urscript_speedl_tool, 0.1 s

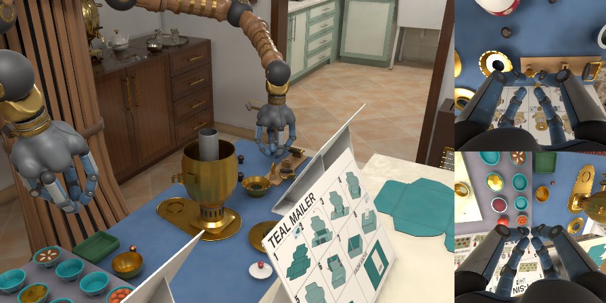R -316 463 728, 14 97 22, 97 -18 17, 13, tips 0 -16 179, 16 0 179, 0 16 179, -16 0 179. L 152 680 1361, -1 100 -1, -18 1 98, 30, tips 0 25 179, 25 0 179, 0 -25 179, -24 0 179. Base. Camera 1504, -1 45 89, 100 2 0

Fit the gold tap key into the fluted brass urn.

speedl(in_tool([0.000, 0.000, 0.000, 0.00, 0.00, 0.00]), a=5) # right
rq_move(238) # right
set_thumb([0.000, 0.000, 0.000]) # right
set_index([0.000, 0.000, 0.000]) # right
set_middle([0.000, 0.000, 0.000]) # right
set_ring([0.000, 0.000, 0.000]) # right
speedl(in_tool([0.007, -0.004, 0.006, -0.02, -0.04, -0.17]), a=5) # left
rq_move(215) # left
set_thumb([0.000, 0.000, 0.000]) # left
set_index([0.000, 0.000, 0.000]) # left
set_middle([0.000, 0.000, 0.000]) # left
set_ring([0.000, 0.000, 0.000]) # left
set_base([0.000, 0.000, 0.00])
